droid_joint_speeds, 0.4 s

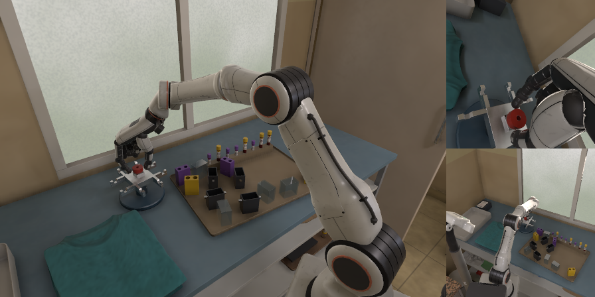R joints 16 35 76 20 53 -79, 781 -97 134, 1 -3 -100, 87 49 0, 19, tips 10 38 177, 33 95 179, 9 63 98, -14 58 88, -31 58 80. Torso joints 512. Base. Camera 121 467 709, 42 -74 -52, -87 -50 1

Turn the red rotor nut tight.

[0.00, 0.00, 0.00, 0.00, 0.00, 0.00, 1.00, 0.011, 0.035, -0.002, -0.009, -0.035, -0.005, 0.000, 0.000, 0.000, 0.000, 0.000, 0.000, 0.000, 0.000, 0.000, 0.000, 0.000, 0.000, 0.000]
